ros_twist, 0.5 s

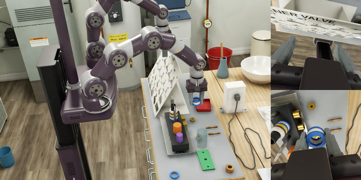R 536 -82 168, -1 1 -100, 100 -1 -1, 41. L 426 234 313, 0 0 -100, 0 -100 0, 94. Base. Camera 221 -1419 1131, 1 84 -54, 99 -7 -9

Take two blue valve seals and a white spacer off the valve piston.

right_twist: {linear: {x: 0.004, y: 0.000, z: -0.225}, angular: {x: 0.00, y: 0.00, z: 0.00}}
right_gripper: {position: 0.035}
left_twist: {linear: {x: -0.001, y: 0.000, z: 0.000}, angular: {x: 0.00, y: 0.00, z: 0.00}}
left_gripper: {position: 0.094}
cmd_vel: {linear: {x: 0.000, y: 0.000}, angular: {z: 0.000}}
